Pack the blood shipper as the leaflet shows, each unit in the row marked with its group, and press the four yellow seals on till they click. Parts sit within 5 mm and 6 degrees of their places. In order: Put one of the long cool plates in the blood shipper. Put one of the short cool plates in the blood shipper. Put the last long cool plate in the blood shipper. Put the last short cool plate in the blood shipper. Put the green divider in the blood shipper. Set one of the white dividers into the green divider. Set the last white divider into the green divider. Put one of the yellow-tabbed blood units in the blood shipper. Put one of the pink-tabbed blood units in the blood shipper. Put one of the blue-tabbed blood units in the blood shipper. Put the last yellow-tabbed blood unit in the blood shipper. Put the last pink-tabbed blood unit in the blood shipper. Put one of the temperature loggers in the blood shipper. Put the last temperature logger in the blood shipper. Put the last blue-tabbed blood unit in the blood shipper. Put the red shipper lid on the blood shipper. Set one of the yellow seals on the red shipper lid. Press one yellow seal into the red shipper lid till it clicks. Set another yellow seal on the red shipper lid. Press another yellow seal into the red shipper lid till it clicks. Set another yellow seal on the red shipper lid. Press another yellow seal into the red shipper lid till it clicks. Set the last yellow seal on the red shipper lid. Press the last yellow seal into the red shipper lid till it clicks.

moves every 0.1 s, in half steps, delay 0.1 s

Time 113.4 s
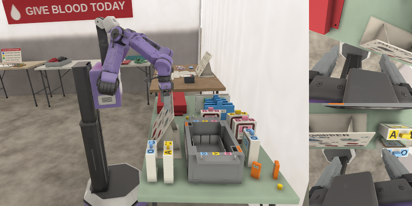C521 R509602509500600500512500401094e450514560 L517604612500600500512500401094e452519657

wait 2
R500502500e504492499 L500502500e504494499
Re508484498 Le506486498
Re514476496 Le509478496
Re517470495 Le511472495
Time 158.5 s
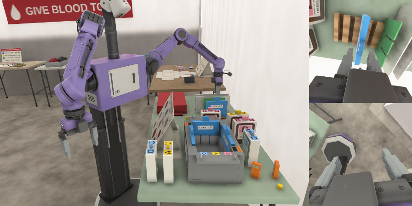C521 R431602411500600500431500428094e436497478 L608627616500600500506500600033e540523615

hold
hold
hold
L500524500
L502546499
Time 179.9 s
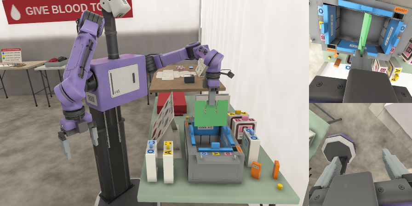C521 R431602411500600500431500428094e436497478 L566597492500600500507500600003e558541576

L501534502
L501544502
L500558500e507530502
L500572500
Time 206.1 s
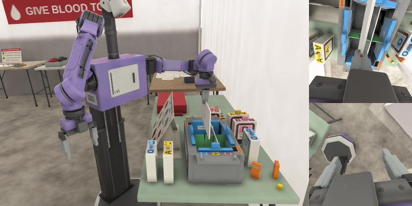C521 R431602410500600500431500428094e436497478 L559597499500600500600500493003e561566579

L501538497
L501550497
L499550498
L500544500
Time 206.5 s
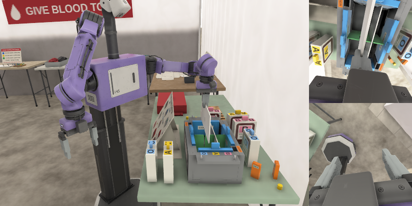C521 R431602411500600500431500428094e436497478 L559603499499600500600501492003e560569579

L498540501
L499540503e495530504
L500544500
L500556500
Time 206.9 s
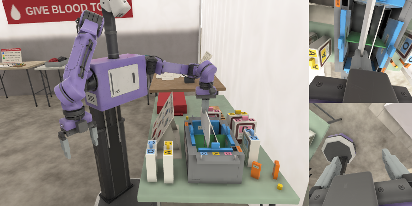C521 R431602411500600500431500428094e436497478 L559611499499600500600501492003e560573580

L500568500
L498574501
L498570501e489540505
L500560500
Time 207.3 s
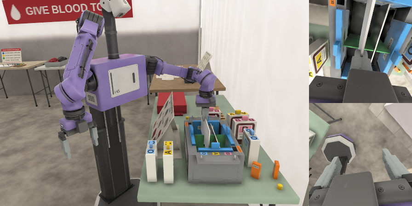C521 R431602411500600500431500428094e436497478 L559622499499600500600501492003e558579581

L500550500
L500548500
L498554501
L500562500e488532502
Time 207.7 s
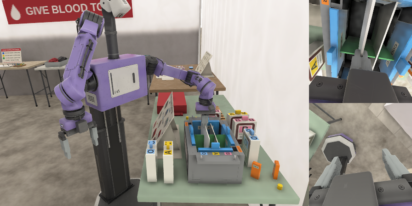C521 R431602411500600500431500428094e436497478 L559632499499600500600501492003e557585582

L500568500
L500560500
L501546502
L501524502
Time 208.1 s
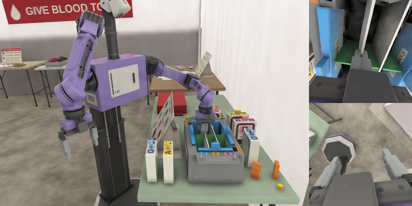C521 R431602411500600500431500428094e436497478 L559643499499600501600501492003e555590582

hold
L500504500
hold
hold
L500504500500500500523
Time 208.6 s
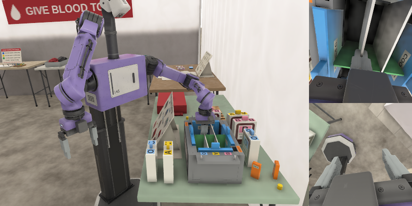C521 R430602411500600500431500428094e436497478 L559645499499600500600501492003e554591582

hold
hold
hold
L498484501
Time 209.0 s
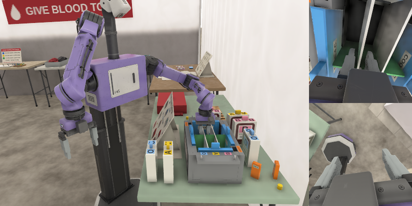C521 R431602410500600500431500428094e436497478 L559645499499600500600501492026e554591582

L498460501
L500430500e510474499
L500408500e513466496
L497404497
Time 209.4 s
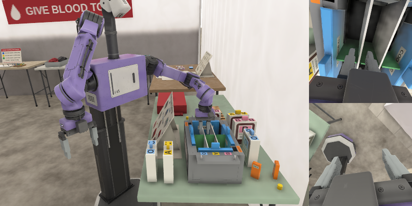C521 R431602411500600500431500428094e436497478 L559638499500600500600500492026e555589582

L487412492
L469430480
L445448465
L421464447500500500510e500488441
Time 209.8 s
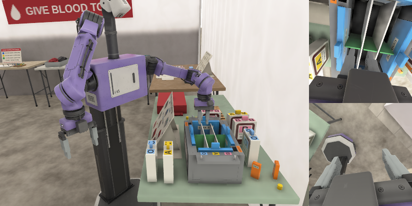C521 R431602411500600500431500428094e436497478 L555622496500600500600500492026e558581579

L402480436e494494420
L392494429e488500414
L389502426e482500409
L389508426e473506406
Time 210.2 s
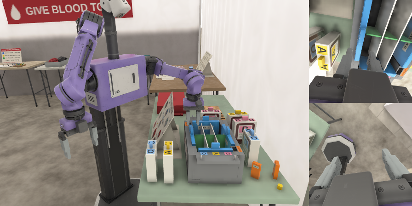C521 R431602411500600500431500428094e436498478 L537620484500600500600500492036e556580564

L389512426e466506406
L392516429e461508408
L397520432e456508413
L413524443e459510429
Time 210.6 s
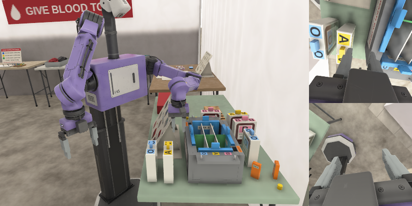C521 R431602411500600500431500428094e436497478 L521622473500600501600500492036e552581552

L434532458e463518449
L461532475e475520472
L481520487e486516488
hold
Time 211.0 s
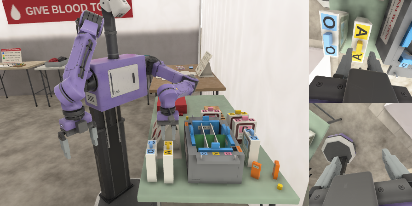C521 R430602410500600500431500428094e436497478 L510627466500600501600500492036e545583542

hold
L500500500
hold
L501512502
L499536503499500498500
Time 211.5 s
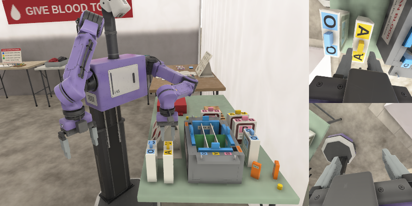C521 R431602411500600500431500428094e436497478 L509628466500600500600500492036e545584541

L499552504
L499556503e490536509
L500542500
L500526500
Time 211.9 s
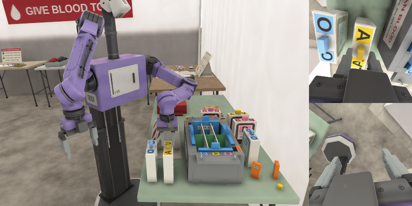C521 R431602411500600500431500428094e436497478 L509636466501600500600499492036e544588542

hold
hold
hold
L500500500500498500464
